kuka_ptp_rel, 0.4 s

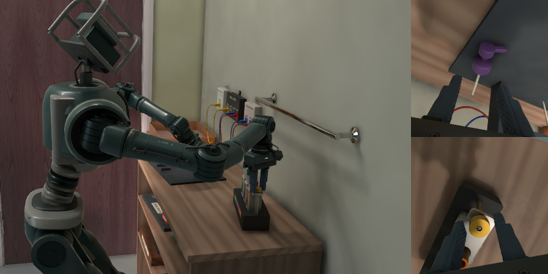R joints 77 26 -67 73 -106 102 105, 558 -158 146, 0 0 -100, -88 -47 0, 36. L joints 86 64 -105 113 -137 68 -91, 508 341 81, 53 24 -81, -43 90 -1, 45. Torso joints 380. Base. Camera -46 -1569 689, 28 93 -24, 96 -27 5

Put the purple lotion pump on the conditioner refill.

R: PTP_REL {A1 3.53, A2 1.51, A3 -1.07, A4 2.14, A5 3.03, A6 1.00, A7 1.43}
L: PTP_REL {A1 -2.88, A2 -1.77, A3 -0.92, A4 -4.06, A5 -2.39, A6 -3.48, A7 0.95}
L: GRIP(41.2)
